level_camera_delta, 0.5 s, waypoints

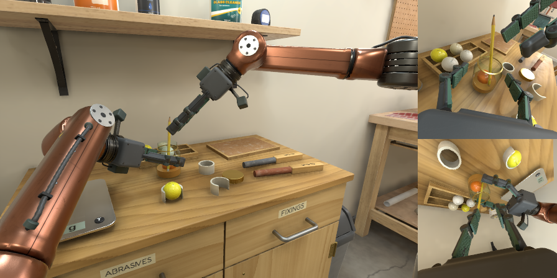R -84 149 613, -70 71 4, -14 -7 -99, 44. L -124 246 618, 53 41 75, 82 0 -58, 102. Camera 303, 0 29 96, 100 0 0

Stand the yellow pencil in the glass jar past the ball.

R528441521500500500500 L462471447500500500500
